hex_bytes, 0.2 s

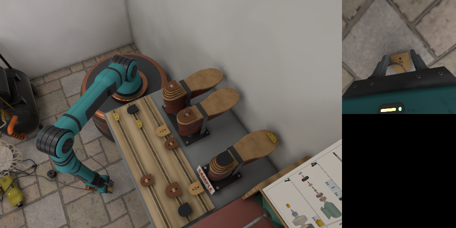R -424 1672 385, 32 95 -1, -3 0 -100, 60. Camera 1707, 0 86 50, 100 0 0

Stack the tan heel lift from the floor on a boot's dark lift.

7E47F686080080080074F
